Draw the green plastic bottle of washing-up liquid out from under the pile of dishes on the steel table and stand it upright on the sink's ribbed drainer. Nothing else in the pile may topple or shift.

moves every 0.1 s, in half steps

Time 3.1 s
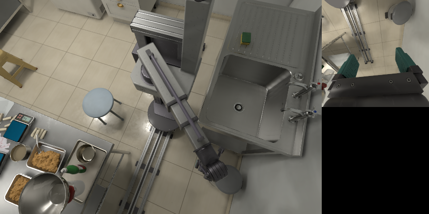C572 R542720240500600500593500463094e530671262

hold
E491497
E467488
E434475
E400462
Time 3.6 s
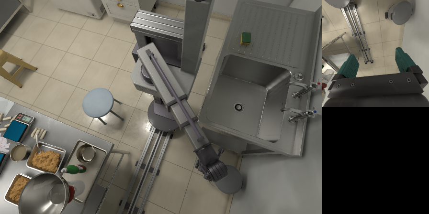C572 R542720240500600500593500464094e530671262

E374452
E361448
E363449
E380455
E410466
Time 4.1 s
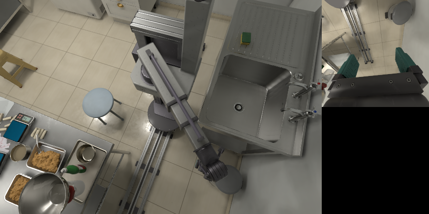C572 R542720240500600500593500464094e530671262

hold
hold
hold
hold
hold
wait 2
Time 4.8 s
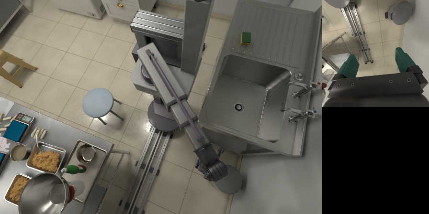C572 R542720240500600500593500464094e530671262

R491500501
R480500503
R460500503497500502500
R441500499490500504500
R416498488481500507500
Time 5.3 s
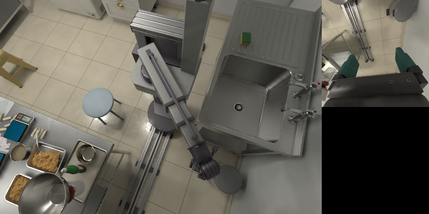C572 R533720240499600496593500464094e524671264

R401496476474500511500
R395492466468500513500
R396486460463500516500
R399480458461500517500
R403476456459500518500
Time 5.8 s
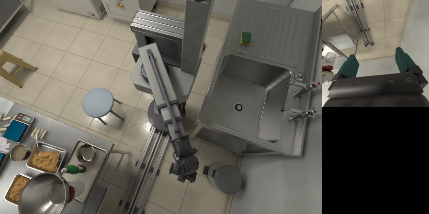C572 R507717231488594467593500464094e507671270

R406470457460500515500
R408466460460500515500
R407460463461502517500
R404456465459502518500
R400454470459500518500
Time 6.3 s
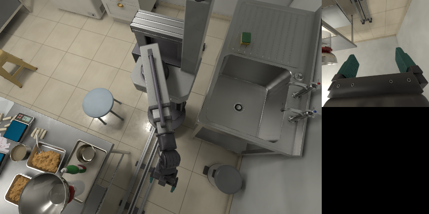C572 R484708221476576439593500463094e493671275

R395452478461500517500
R388456489468500513500
R381464500475500508500
R380478515
R377490526493502504500
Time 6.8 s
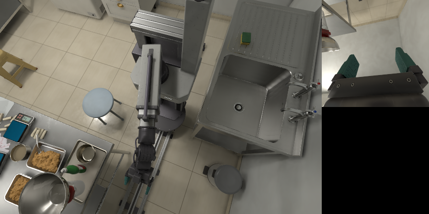C572 R455700221471560425593499464094e473671282

R378498530
R380500529
R380500529
R378498530
R380498529
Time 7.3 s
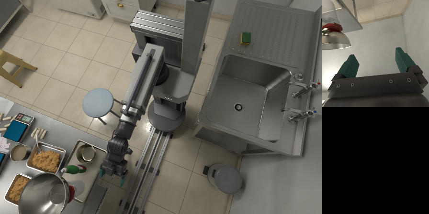C572 R425700229471559425593500464094e451671288

R378498530
R380500529
R380500529
R380500529
R380500529
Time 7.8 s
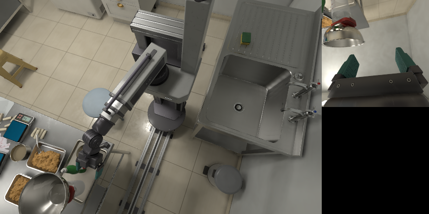C572 R396700236470559425593500464094e427671293

R378500530
R380500529
R380500529
R381500528
R380500529
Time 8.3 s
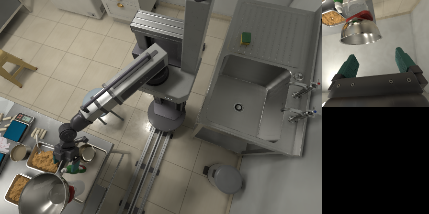C572 R366700243470559425593500464094e401671296

R381500528500500500500
R390500527
R402500525
R418498520
R435500516
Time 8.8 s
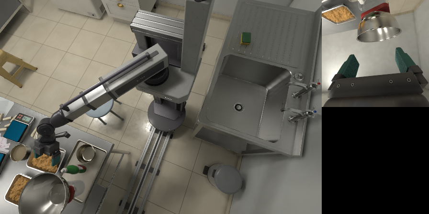C572 R341700249471559424593500464094e378671300

R455500511
R474500507
R488498503
hold
R500500500
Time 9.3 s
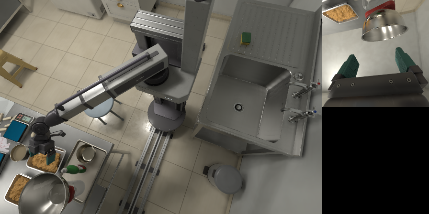C572 R336700251470559425593500464094e371671301

hold
hold
hold
R500506500
R500514500e500514500
R500526500e500524500
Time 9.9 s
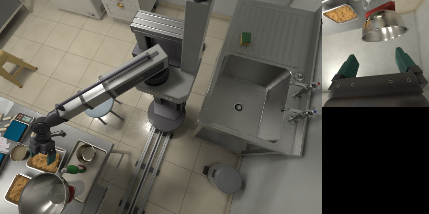C572 R336701251470559425593500463094e372673301

R500534500e500532500
R500540500e500540500
R500546500e499542498
R500554500e499546498
R500562500e498548497
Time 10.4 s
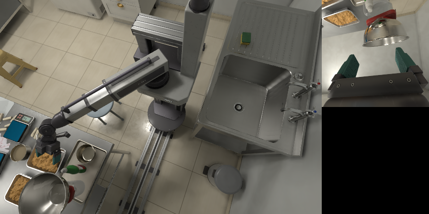C572 R336712251470559425593500463094e372683301

R500560500e498548497
R500558500e499548498
R500556500e499548498
R500556500e499548498
R500556500e500548500
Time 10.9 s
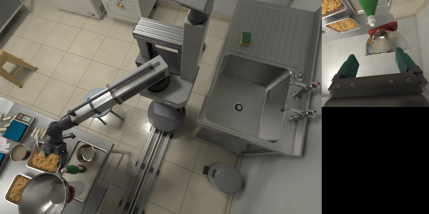C572 R336725251471561426593500463094e371695300

R500554500e500548500
R500554500e500548500
R500556500e500548500
R500556500e499548498
R500556500e499548498
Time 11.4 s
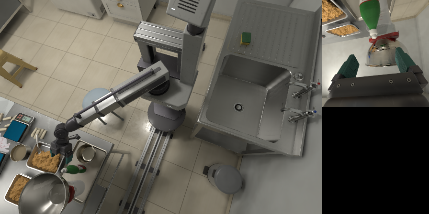C572 R336737251471560426593500463094e371708300

R500556500e499548498
R500556500e499548498
R500556500e500548500
R500556500e500548500
R500556500e500548500
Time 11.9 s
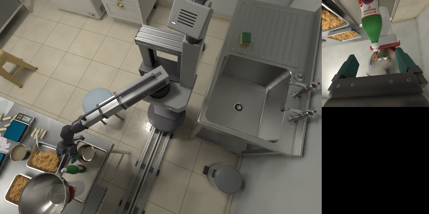C572 R336750251471560426593500463094e371720300

R500554500e500548500
R500556500e500548500
R500554500e500548500
R500554500e500548500
R500556500e499548498
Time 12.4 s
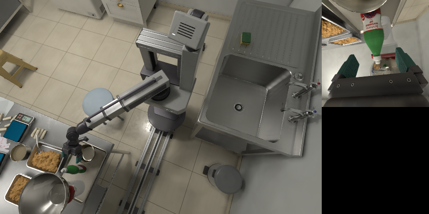C572 R336762251471560426593500463094e371733300

R500554500e500548500
R500556500e499548498
R500556500e500548500
R500554500e500548500
R500548500e501548502
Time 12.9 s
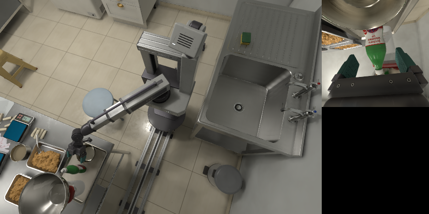C572 R336774251471560426593500463094e371745300

R500542500e502548503
R500532500e502536503
R500522500e501522502
R500510500
hold
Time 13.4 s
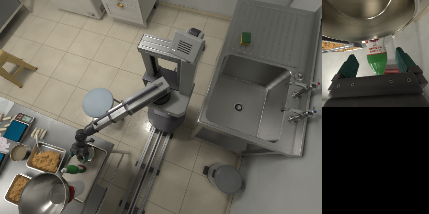C572 R336782251470559425593500463094e372753301

hold
hold
R497502495
R493502485
R486502469
R480500456
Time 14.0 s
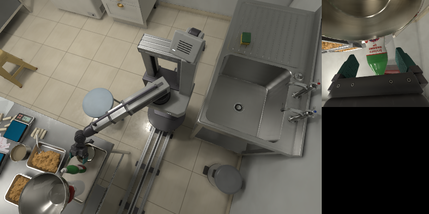C572 R334782248470559425593500463094e370753298

R476500449
R479500450
R482500455
R485500460
R487498468
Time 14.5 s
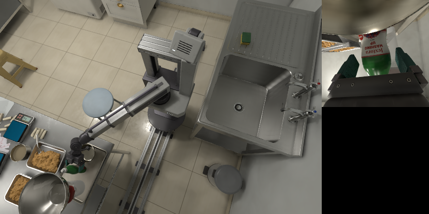C572 R329782236470559425593500463094e364753287

R490500476
R493500485
R496500490
hold
R499498498
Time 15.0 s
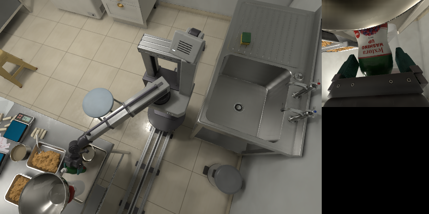C572 R328782232470559425593500463094e363753284

hold
hold
R500500500
R500500500500500500496
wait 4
R500500500500500500496
hold
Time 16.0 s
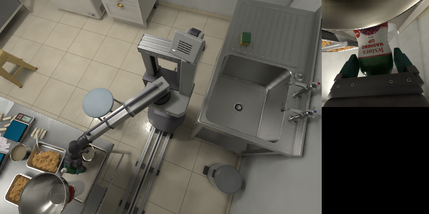C572 R328782232470559425593500463086e363753284

R500500500500500500496
hold
R500500500500500500496
hold
R500500500500500500496
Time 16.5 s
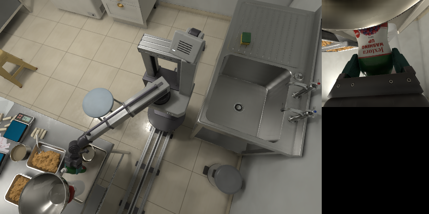C572 R328782232470559425593500463078e363753284

hold
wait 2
R501498502
R502496503497500499500
R501492506494500501500
R497486511492500502500
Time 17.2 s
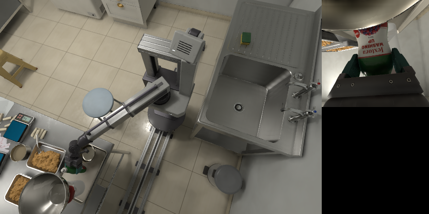C572 R328781233470557424593500464077e363753284

R489482521490500504500
R476484529490500504500
R462486537
R451494539497500502500
R450496540
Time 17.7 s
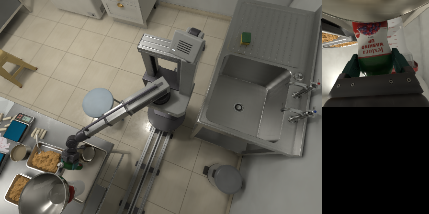C572 R321778240469552421593500464077e357753292

R455498534498502501500
R465498526
R474498518
R482498513
R491498508
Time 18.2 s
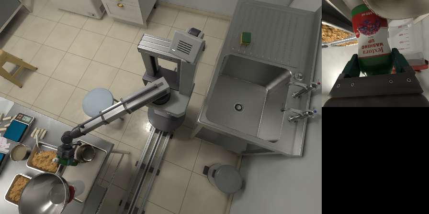C572 R312778246468552421593500463077e350753297

hold
hold
hold
R501496502
R501488502e499490503
R501474502e499478503
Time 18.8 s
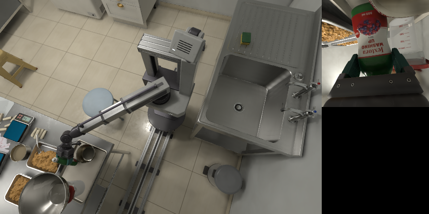C572 R312777246468552421593500463077e349752297

R500460500e498464501
R500450500e499456503
R500440500e500452504
R501434502e501452506
R501438502e500452504
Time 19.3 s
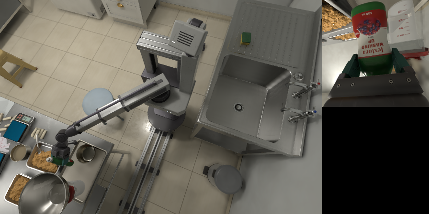C572 R312764246468550419593500463077e350741297

R501442502e501452502
R500444500e500452500
R500442500e501452502
R501442502e501452502
R501442502e501452502
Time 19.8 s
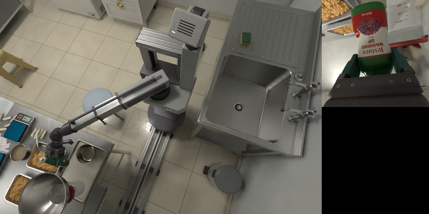C572 R312752246468550420593500463077e350729297

R501442502e501452502
R500444500e500452500
R500444500e500452500
R501442502e501452502
R501446502e500452500
